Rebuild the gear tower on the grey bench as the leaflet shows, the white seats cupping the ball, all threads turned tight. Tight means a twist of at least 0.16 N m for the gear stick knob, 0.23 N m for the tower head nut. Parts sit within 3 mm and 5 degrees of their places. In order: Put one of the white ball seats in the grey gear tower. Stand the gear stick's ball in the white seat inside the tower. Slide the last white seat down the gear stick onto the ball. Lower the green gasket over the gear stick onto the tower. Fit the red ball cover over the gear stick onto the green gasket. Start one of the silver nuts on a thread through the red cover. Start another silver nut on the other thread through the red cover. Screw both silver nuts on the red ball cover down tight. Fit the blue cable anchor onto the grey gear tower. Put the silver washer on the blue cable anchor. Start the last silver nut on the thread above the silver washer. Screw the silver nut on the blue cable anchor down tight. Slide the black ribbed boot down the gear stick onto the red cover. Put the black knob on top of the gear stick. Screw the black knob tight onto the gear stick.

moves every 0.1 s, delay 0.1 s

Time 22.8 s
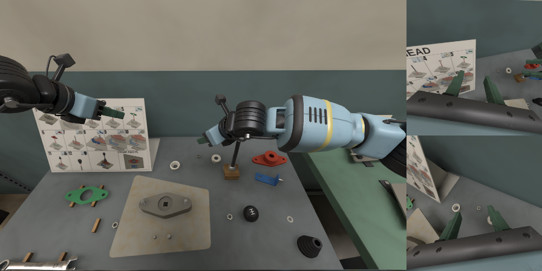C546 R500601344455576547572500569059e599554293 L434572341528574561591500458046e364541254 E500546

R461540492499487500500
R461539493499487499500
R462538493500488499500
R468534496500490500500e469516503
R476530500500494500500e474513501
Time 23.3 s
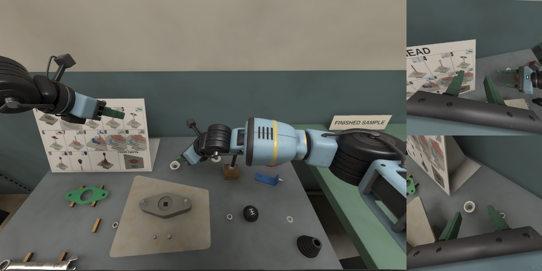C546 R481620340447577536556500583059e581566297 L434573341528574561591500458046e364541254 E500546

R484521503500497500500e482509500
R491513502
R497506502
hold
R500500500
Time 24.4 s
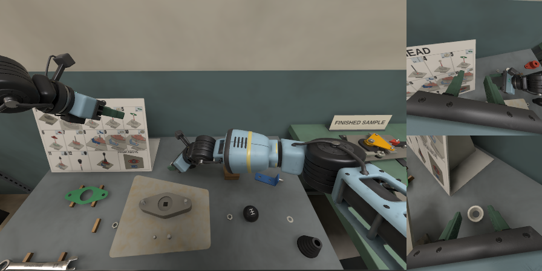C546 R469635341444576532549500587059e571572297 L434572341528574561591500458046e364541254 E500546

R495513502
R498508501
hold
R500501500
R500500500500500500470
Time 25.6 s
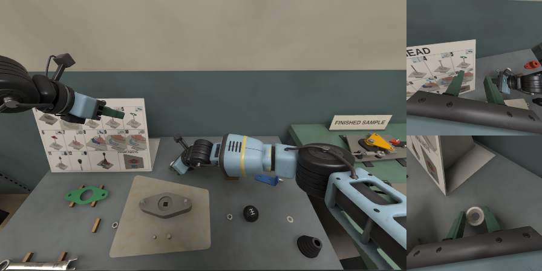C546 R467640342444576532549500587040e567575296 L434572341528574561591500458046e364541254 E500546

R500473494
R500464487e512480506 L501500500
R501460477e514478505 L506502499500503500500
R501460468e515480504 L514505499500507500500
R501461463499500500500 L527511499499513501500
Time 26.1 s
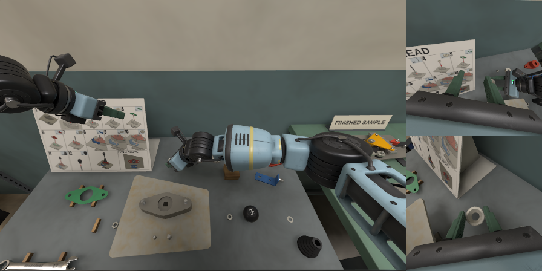C546 R468625336444576532549500587041e572567298 L435573341529574560590500457046e364541254 E500546

R501464461 L539516498499519501500
R501468458 L547518498499523501500
R502476454499499499500 L550520498499525501500
R501484451e500495501 L552520497499526501500e524506531
R501492452e497499501 L552520496499525501500e527506532
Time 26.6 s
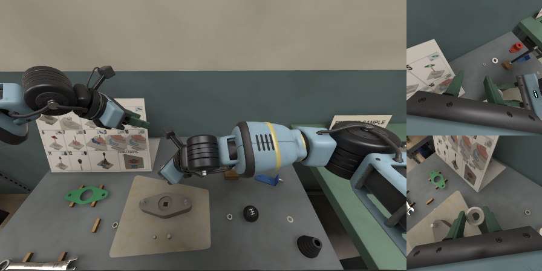C546 R469607314444576531549500587040e578561299 L456581340547576545569500428046e371545266 E500546

R501499458e495505500 L551519496500525502500e530509532
R502505466e494508499 L550520496500525502500e534512531
R501507478 L550520497500526501500e537512530
R500507488 L550521497499526501500
R500505495 L549521496500526502500
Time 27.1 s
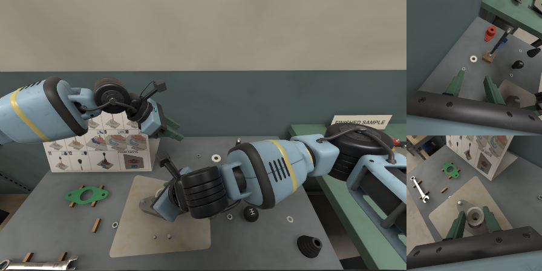C546 R470607294444577531549500587040e576563299 L483592339560578518528500404046e388549283 E500546

L549520496501525502500
L548520496501524502500
L546520496501522502500
R500500500 L538519496501515501500
L530518495500508500500
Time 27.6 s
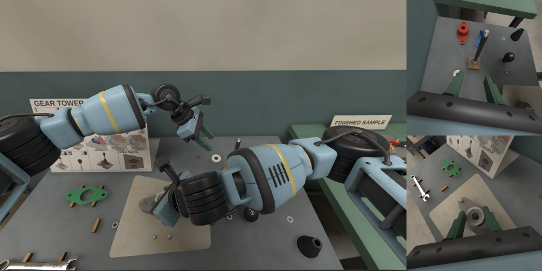C546 R470608293444577531549501587040e575564298 L507602337560579492487500401046e415557296 E500546

L520513496500503500500
L512508497
L505504499
hold
hold
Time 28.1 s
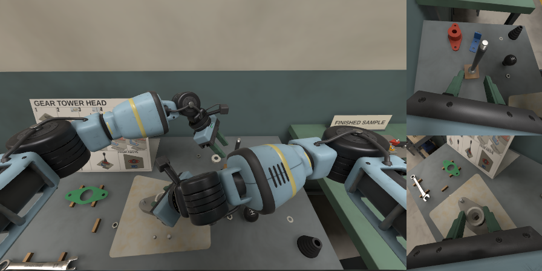C546 R470608293444577531548501587040e575564298 L519609335558580485475500403046e425561298 E500546

hold
R501504500501500500500
R501508499
R501510499
R501508500
R501506500
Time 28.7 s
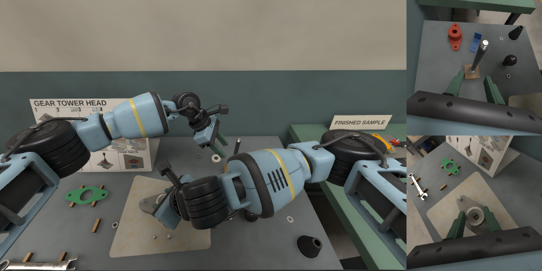C546 R470611293444576531548500587040e576566298 L519609335558580485476500403046e425561298 E500546

R500504500
R500503500
R500502500
hold
R500501500
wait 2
R500502500
R500503500
R500505500
R500506500
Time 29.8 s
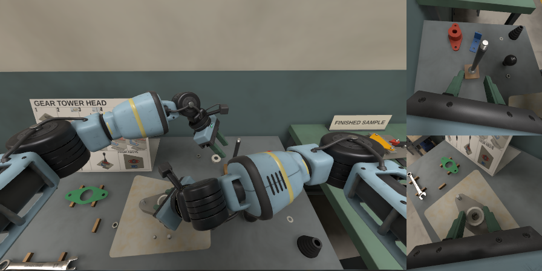C546 R470613293444576531548500588040e576568297 L519609335558580485476500403046e425561298 E500546

R500508500
R500509500
R500510500
R500511500
R500511500
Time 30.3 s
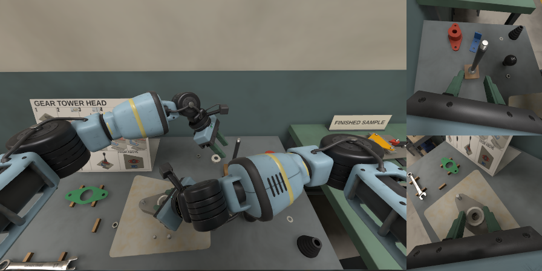C546 R470614293443575532548500588040e576569297 L519609335558580485476500403046e425561298 E500546

R500511500
R500512500
R500513500
R501515500
R501516500
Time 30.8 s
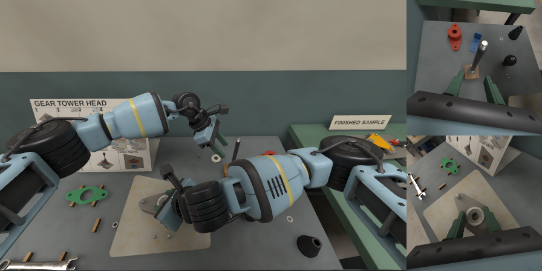C546 R470614293442575532548500588040e577570297 L519609335558580485476500403046e425561298 E500546

R501517500
R500519500
R500520500
hold
hold
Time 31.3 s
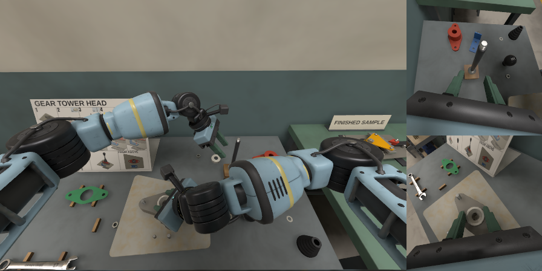C546 R470614293441574533548499588040e577570297 L519609335558580485476500403046e425561298 E500546

hold
R500510500498501498500e498500500
R500502500499500500514e500497501
R500500500
hold
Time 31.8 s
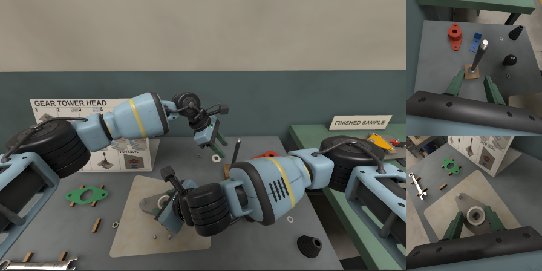C546 R470614292441574533548500588054e578570296 L519609335558580485476500403046e425561298 E500546

hold
hold
hold
R501496499
R503491499
R507485499500498500500
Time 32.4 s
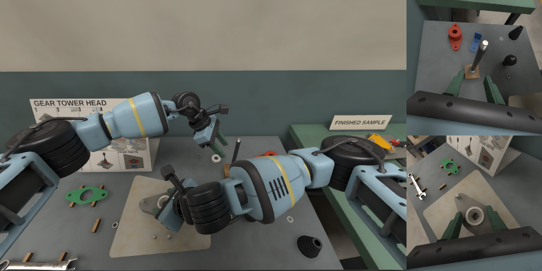C546 R470614292441574532548500588054e577569297 L519609335558580485476500403046e425561298 E500546

R512483500499495499506
R519487503499491498500
R524492506499487497500e531474497
R531498509498483497500e538471493
R536501512498481497500e541470489
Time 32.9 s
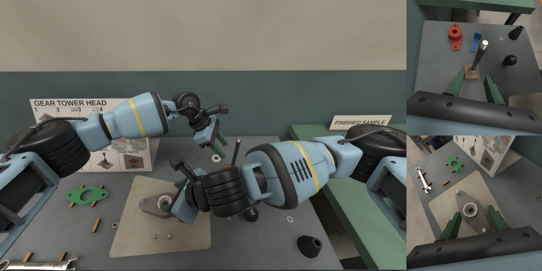C546 R477607293440576526539499592060e587560297 L519609335558580485476500403046e425561298 E500546

R539504513499482499500e542477485
R539504513501483502500e541484481
R540507513501487505500e541494477
R539507513501491507500e539501474
R539509513500495507500e534507473
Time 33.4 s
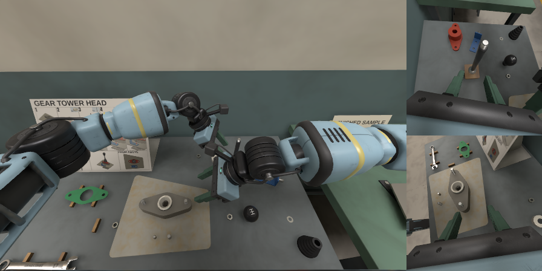C546 R499609301435576505507500600060e610549288 L519609335558580485476500403046e425561298 E500546

R539510514500500505500e532508472
R540511514501506503500e528506472
R541512514500511500500
R541512515500515499500
R541513516500517498500
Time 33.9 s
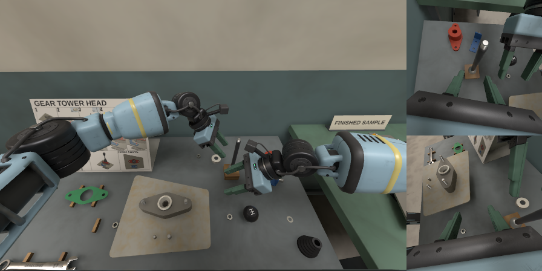C546 R518614308429570507509500600060e627552273 L519609335558580485476500403046e425561298 E500546

R540512515499518497500
R537511514499517497500
R531510512499514498500
R525508509500511499500
R517505507500508499500
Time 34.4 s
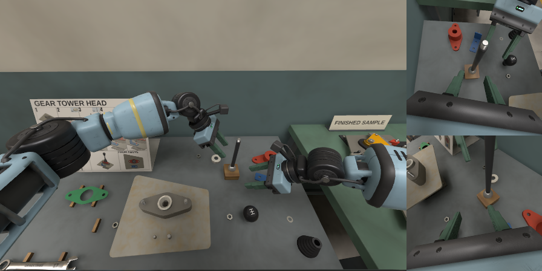C546 R539620316437573526539500592060e636553261 L519609335558580485476500403046e425561298 E500546

R510503504500505499500e502497497
hold
R501500501
hold
hold
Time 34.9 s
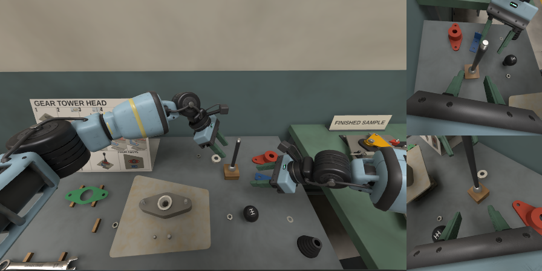C546 R546622318441574533548500588060e637552258 L519609335558580485476500403046e425561298 E500546

L505502499
L510505498
L518508495
L523508494
L521506495
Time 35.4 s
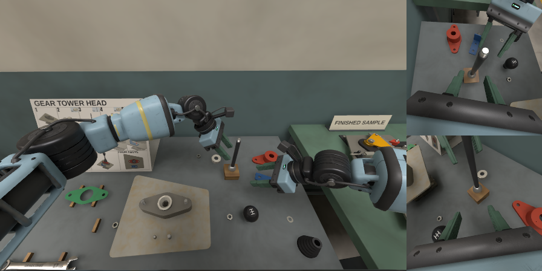C546 R546622318441574533548500588060e637552258 L525611333558580485475500403046e429562298 E500546

L516505496
L510503498
L506502498
hold
hold
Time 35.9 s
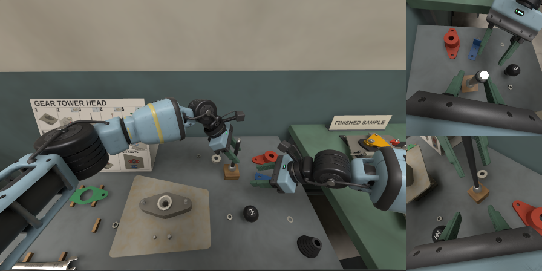C546 R546622318441574533548500588060e637552258 L531613332558580485476500403046e435563298 E500546

hold
L500500500500500500460
L500500500500500500460
L500500500500500500460
L500500500500500500470
hold
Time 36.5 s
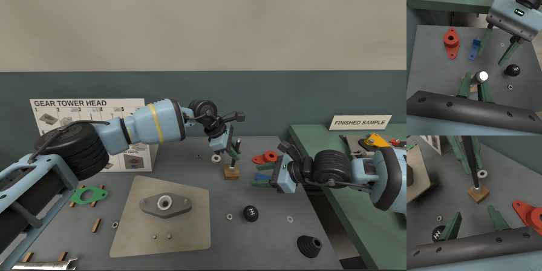C546 R546622318441574533548500588060e637552258 L531613332558580485476500403013e435563298 E500546

hold
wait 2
L500494500
L499486500
L497473498
R499500500 L493466495
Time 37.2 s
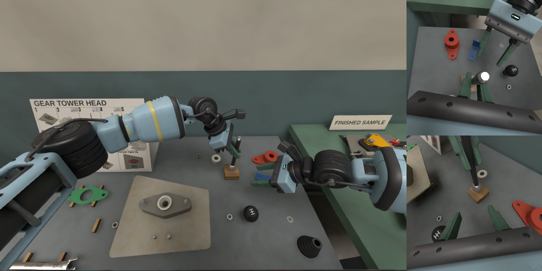C546 R546622318441574533548500588060e637552258 L531611332558580485476500403013e435562298 E500546

R496501504500499501500 L484467488
R491502511500497502500 L475472483e467483499
R482504522501495503500 L466478477500501500500e458485495
R474506532502493504500 L461481472
R469507538503491506500 L458481470
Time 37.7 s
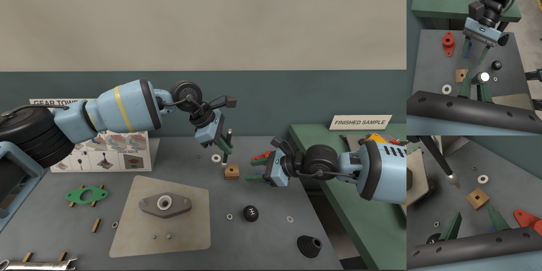C546 R541623323438572530544501590060e634553264 L521596325558580485476500403013e420553298 E500546

R468508540503491506500 L458481470
R468508540503491506500 L458481470500501500500
R470508537503491506500 L458481470
R474511528502493504500 L458481470
R478514519501496503500 L458481471
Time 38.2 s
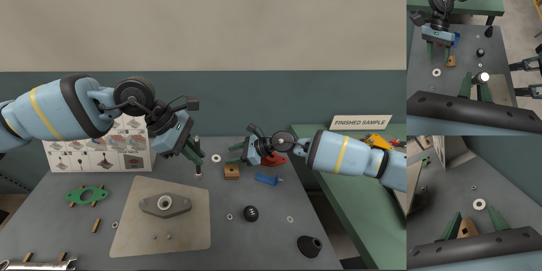C546 R524627344426564521528501596060e617566279 L499586309558580485475501403013e396549288 E500546

R485513511 L460482472e463490471
R492511505 L463484474e466491470
R497505502501500500500 L470490478500501500500e473496474
R499503500 L476498482e478499477
L483503488
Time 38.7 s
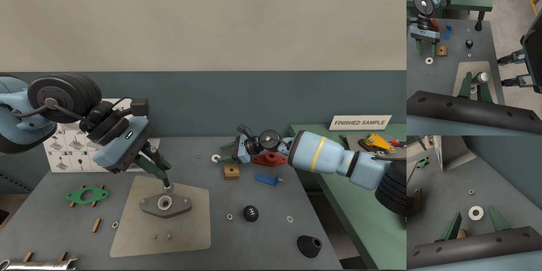C546 R517633349423561519524501597060e608574283 L478578293558580485474501403013e377545274 E500546

L490505494
L495504497
hold
hold
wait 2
L500501501
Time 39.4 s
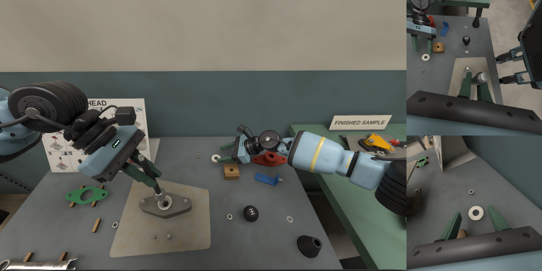C546 R517633349423561519525500597060e607574283 L474580291558580485474500403013e373546268 E500546

L500503502
L500504501499500499500
L500505501
L500505501500499500500
L500505500
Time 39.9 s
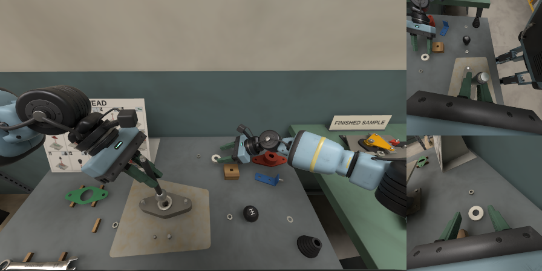C546 R517633349423561519525500597060e608574283 L474582291558580484474500403013e373547268 E500546

L500504499
L500504500
L500504501
L500505500
L500505500
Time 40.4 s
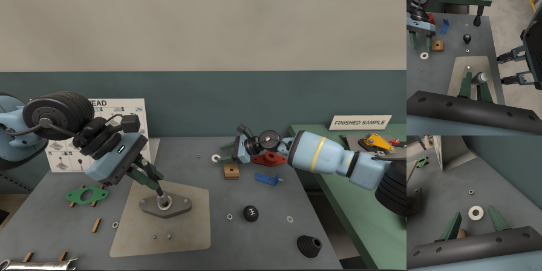C546 R517633349423561519525500597060e608574283 L474584291558580485475500403013e373548268 E500546

L500505500
L500505500
L500504500
L500504500
L500505500
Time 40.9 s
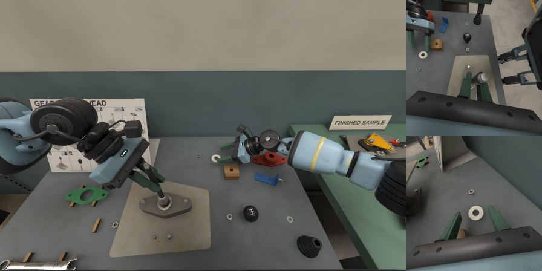C546 R517633349423561519525500597060e607574283 L475588291558580485475500403013e373549268 E500546

L500505500
L499504500
L499505500
L500505500
L500505500
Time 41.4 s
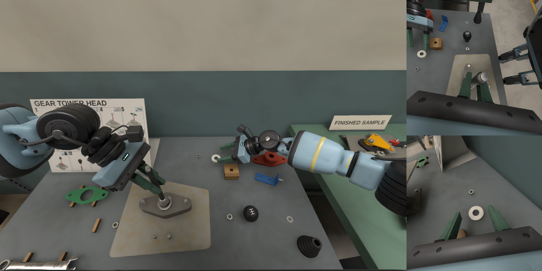C546 R517633349423561519525500597060e607574283 L474591291558580485475500403013e372551268 E500546

L500504500
L500504500
L500504500
L500504500
hold
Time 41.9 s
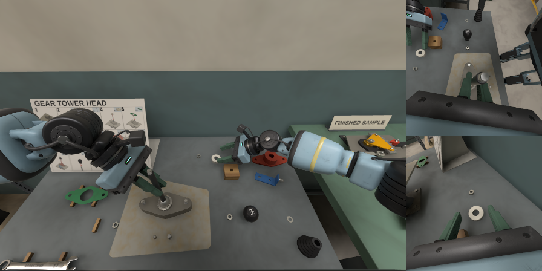C546 R517633349423561519525500597060e607574283 L475593291558580485475500403013e373552267 E500546

hold
L500499500
hold
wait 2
L500500500500500500527
hold
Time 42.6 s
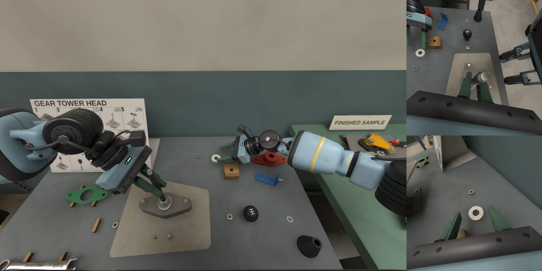C546 R517633349423561519525500597060e607574283 L475593291558580485475500403013e373552268 E500546

hold
hold
hold
hold
L493500502
L485498505
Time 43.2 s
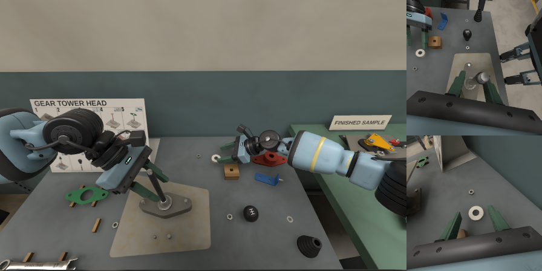C546 R517633349423561519525500597060e607574283 L475593291558580485475500403040e373552268 E500546

L476493510500498500500
L471487515500494499540
L474477523500487499540
L481469530500480499540
L487463535500475498529
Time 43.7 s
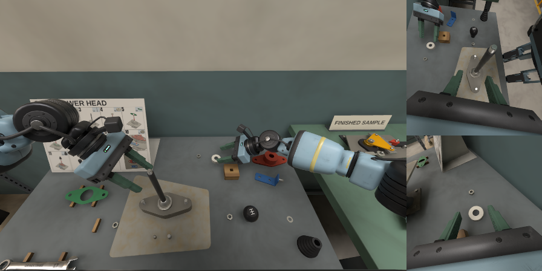C546 R517633349423561519525500597060e608574283 L463588298560579491484500401059e367550259 E500546

L489461538500472498500
L489461537500472498500e499484499
L488464534500472498500e499482498
L484471530501469498500
L481476527502465497500
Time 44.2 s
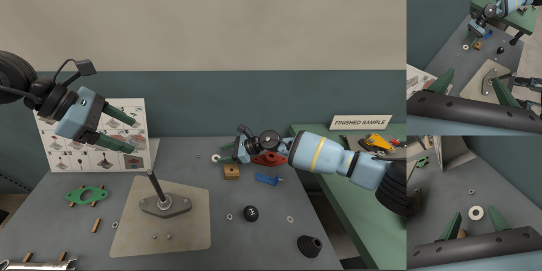C546 R517633349423561519525500597060e607574283 L456569315561578518529500404088e365542257 E500546

L478484522501463497500
L476488518501462498500
L474493514502461498500
L473496512502461498500
L472498510502461499500
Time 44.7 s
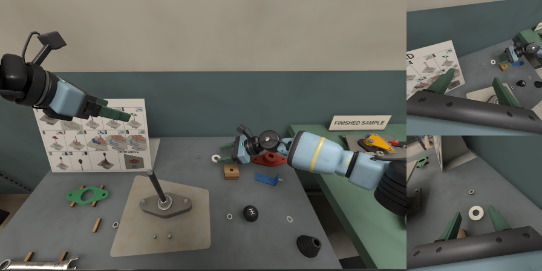C546 R517633349423561519525500597060e607574283 L443560328534574558586500449088e364538254 E500546

L471500508502461499500e505494510
L470502506503462500500e508494513
L470505503502462500500e512495518
L470509501502461500500e512498520
L470515498502462501500e512502520
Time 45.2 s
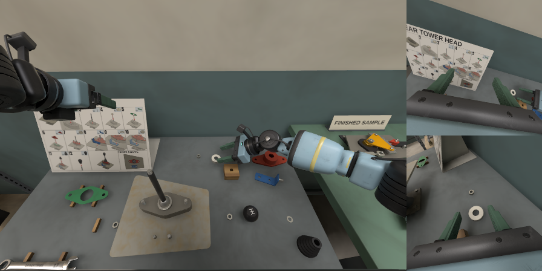C546 R517633350423561519525500597060e607574283 L428559332488571570599500517088e367536259 E500546

L473521495502466501500e511504517
L477528491501471501500
L480538487501477501500
L482546484500480501500e503515505
L484551482500482501500e503507504
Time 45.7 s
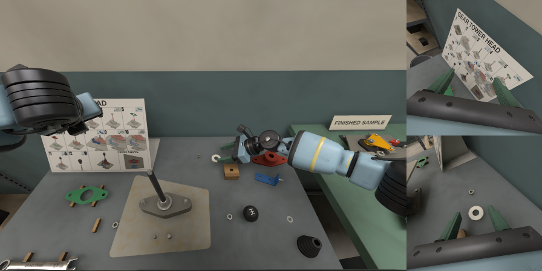C546 R517633349423561519525500597060e607574283 L415570329452568556575500566088e371539266 E500546

L485551482500483501500e504501505
L485551482501483500500e505500506
L484551482500483500500e507505508
L484551481500483501500e505515507
L485551481500483501500e505523506
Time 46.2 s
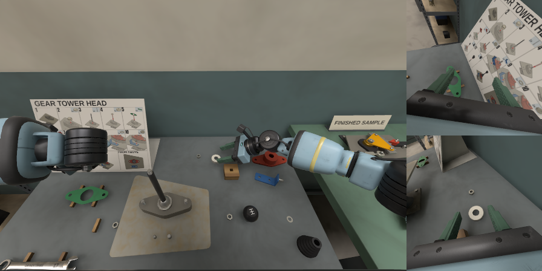C546 R517633349423561519525500597060e607574283 L405599318434566536547500588088e374542269 E500546

L485551481500482501500e505526505
L485549483500483501500e506527504
L485543487500488500500e503521500
L486535492500492500500
L489524497
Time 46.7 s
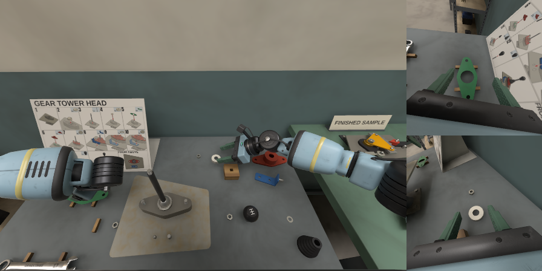C546 R517633349423561519525500597060e607574283 L397626309425564515520500598088e376555272 E500546

L493514500
L496506501
hold
hold
hold
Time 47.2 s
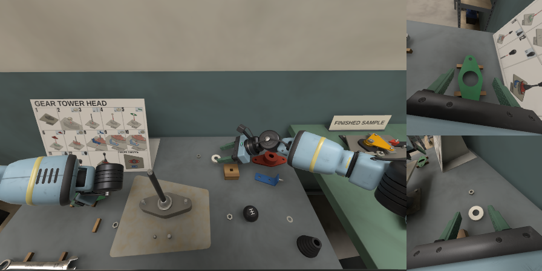C546 R517633349423561519525500597060e607574283 L394633308424564513517500599088e376558271 E500546

R497506501
R494513502500500499500
R491517502
R491517503 L500500500500499500500
R493514502
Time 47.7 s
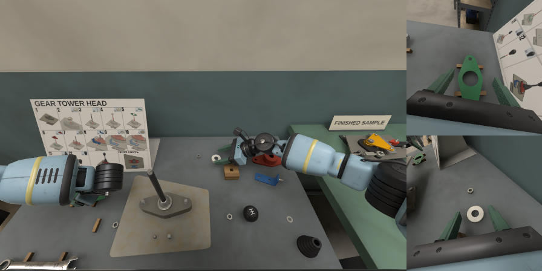C546 R515637350424562519524500597060e604576284 L394633308424564513517500599088e376558271 E500546

R497508501
R499503501
hold
R500500500
R500500500500500500473
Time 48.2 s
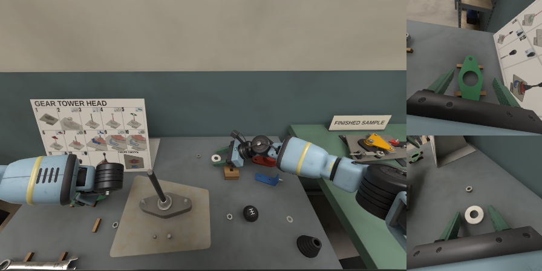C546 R513642351424562519525500597060e601579284 L394633308424564512516500599088e376558271 E500546

R500500500
hold
hold
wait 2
R500494500500500500504
R499486499
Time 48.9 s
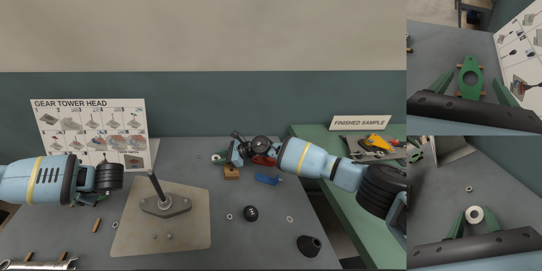C546 R512642351424562519525500597041e601579284 L394633308424564512516500599088e376558271 E500546

R496474495500499500500
R492464490500498500500
R487460483500497500500
R482459476500496500500
R480460472500495501500
